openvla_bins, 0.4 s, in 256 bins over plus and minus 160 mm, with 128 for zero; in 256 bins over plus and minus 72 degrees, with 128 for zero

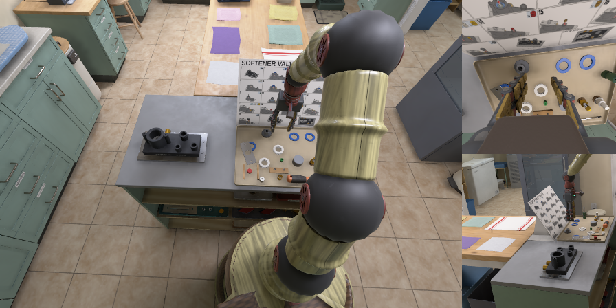R 220 -120 966, -1 52 85, 99 11 -5, 57. Camera 862, 0 -52 -86

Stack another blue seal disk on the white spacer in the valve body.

180 139 155 128 125 123 110
